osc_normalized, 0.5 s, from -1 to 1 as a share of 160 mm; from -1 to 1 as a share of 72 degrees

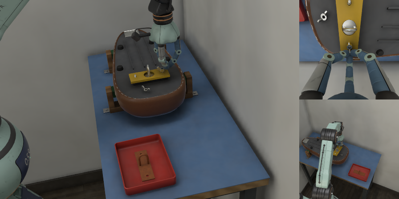R 539 167 161, 1 0 -100, 50 87 0, 2, tips 0 -8 147, 9 7 147, -6 5 146. Base. Camera 342 -882 767, 10 82 -57, 98 -19 -10

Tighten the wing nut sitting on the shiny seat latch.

[0.000, 0.000, 0.000, 0.000, 0.000, 0.000, 0.38, 0.000, -0.133, 0.001, 0.104, 0.051, -0.003, -0.116, 0.063, -0.001, 0.000, 0.000, 0.000]
